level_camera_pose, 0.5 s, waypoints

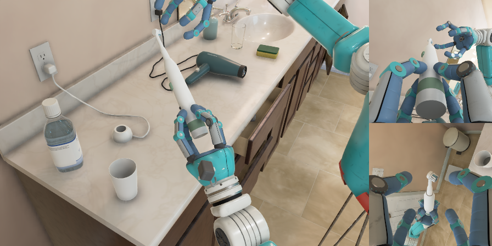R -20 221 581, -59 59 -55, 65 75 11, 66, tips 0 -40 123, 40 0 123, 0 40 123, -40 0 123. L 10 336 434, -37 -56 74, 47 -80 -37, 20, tips 0 15 122, 15 0 122, 0 -19 123, -18 0 123. Camera 691, 0 63 77, 100 1 0
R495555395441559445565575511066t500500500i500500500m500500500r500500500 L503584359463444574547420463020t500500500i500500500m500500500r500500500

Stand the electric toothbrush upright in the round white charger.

R484567371424539448542590507066t500500499r499500500 L488583351443443559557421477005t500472479i463500468m500540467r540500467
